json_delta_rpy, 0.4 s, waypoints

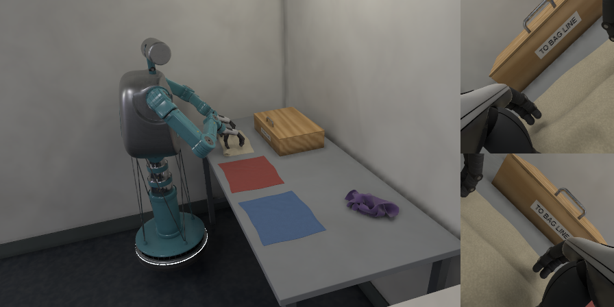R 454 -91 26, 11 0 -99, 99 2 11, 60, tips 15 9 124, 21 84 125, 4 85 125. L 459 100 29, 11 0 -99, -99 -2 -11, 60, tips 15 -9 124, 21 -84 125, 4 -84 125. Base. Camera -16 -2028 963, 20 87 -44, 96 -26 -8

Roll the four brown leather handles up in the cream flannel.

{"right": {"position": {"x": 0.3, "y": 0.0, "z": -0.5}, "rotation": {"roll": 0.0, "pitch": -0.1, "yaw": 0.0}, "grip": 0.64, "thumb": {"thumb_x": 0.0, "thumb_y": -2.2, "thumb_z": 1.1}, "index": {"index_x": 0.0, "index_y": 0.2, "index_z": 0.0}, "middle": {"middle_x": 0.0, "middle_y": -0.6, "middle_z": 0.0}}, "left": {"position": {"x": 0.0, "y": 0.1, "z": -0.4}, "rotation": {"roll": -0.1, "pitch": 0.4, "yaw": 0.0}, "grip": 0.64, "thumb": {"thumb_x": -0.4, "thumb_y": 1.1, "thumb_z": 0.0}, "index": {"index_x": 0.0, "index_y": -0.2, "index_z": 0.0}, "middle": {"middle_x": 0.0, "middle_y": 0.1, "middle_z": 0.1}}, "base": {"forward": -0.1, "left": -0.5, "turn_left": 0.1}}
